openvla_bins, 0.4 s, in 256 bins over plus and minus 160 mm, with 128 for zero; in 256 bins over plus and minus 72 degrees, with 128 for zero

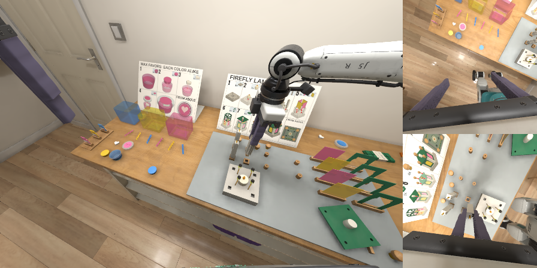R 191 18 488, 0 69 72, -12 71 -69, 20. L -300 -23 218, 0 70 71, 98 -16 16, 128. Base. Camera 543, 0 -70 -72

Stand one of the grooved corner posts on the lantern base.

110 122 102 128 83 81 24 128 128 128 128 128 128 255 128 128 128
